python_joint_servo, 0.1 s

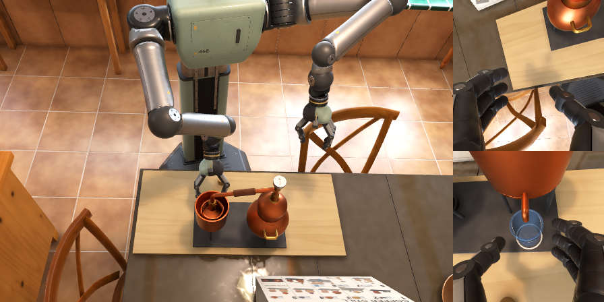R joints 81 3 -131 108 -84 -59 -46, 480 -96 852, 67 -14 -73, -20 -98 0, 66, tips 0 -42 145, 23 40 147, 0 41 147, -23 41 146. L joints 133 53 -128 135 -68 -4 -137, 474 261 1100, 35 2 -94, -51 -84 -21, 59, tips 0 39 145, 23 -37 147, 0 -37 147, -23 -37 146. Torso joints 816. Base. Camera 1147 -277 2164, -54 18 -82, 24 97 5
right.servo_j([1.406, 0.061, -2.280, 1.893, -1.462, -1.024, -0.803])
right.gripper.move(0.066)
right.move_thumb(0.000, -0.042, 0.145)
right.move_index(0.023, 0.040, 0.147)
right.move_middle(0.000, 0.041, 0.147)
right.move_ring(-0.023, 0.041, 0.146)
left.servo_j([2.318, 0.932, -2.232, 2.359, -1.189, -0.077, -2.385])
left.gripper.move(0.059)
left.move_thumb(0.000, 0.039, 0.145)
left.move_index(0.023, -0.037, 0.147)
left.move_middle(0.000, -0.037, 0.147)
left.move_ring(-0.023, -0.037, 0.146)
torso.move(0.816)
base.move(0.000, 0.000, 0.000)

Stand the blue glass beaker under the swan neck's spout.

right.servo_j([1.536, 0.006, -2.339, 2.022, -1.466, -0.900, -0.664])
right.move_thumb(0.000, -0.043, 0.145)
right.move_index(0.023, 0.041, 0.147)
left.servo_j([2.319, 0.927, -2.231, 2.358, -1.189, -0.075, -2.382])
left.gripper.move(0.058)
left.move_index(0.023, -0.038, 0.146)
left.move_middle(0.000, -0.038, 0.147)
